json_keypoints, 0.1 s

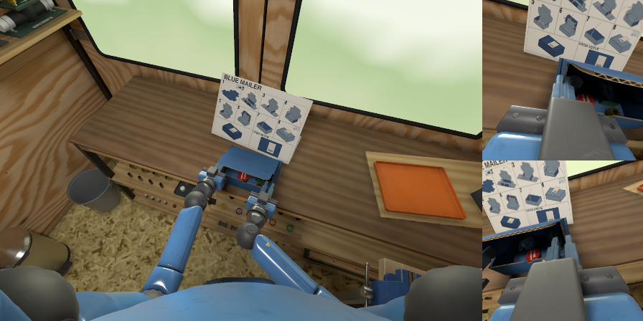R 473 -102 134, 88 -36 -31, -39 -92 -3, 13. L 593 76 104, 89 -34 -31, -35 -94 3, 2. Base. Head 0 56. Camera 101 0 860, 56 0 -83, 0 -100 0
{"right": {"points": [367.8, -59.0, 171.7, 479.7, -86.8, 134.6, 466.9, -117.3, 133.6]}, "left": {"points": [486.4, 117.1, 140.6, 589.3, 66.1, 104.0, 596.9, 86.8, 103.4]}, "base": [0.0, 0.0, 0.000], "head": [0.000, 0.977]}

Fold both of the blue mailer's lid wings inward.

{"right": {"points": [350.9, -88.2, 178.4, 464.5, -108.1, 141.3, 453.8, -139.4, 140.3]}, "left": {"points": [486.6, 116.6, 140.0, 589.9, 66.7, 103.4, 596.8, 85.5, 102.8]}, "base": [-0.2, -0.1, 0.000]}
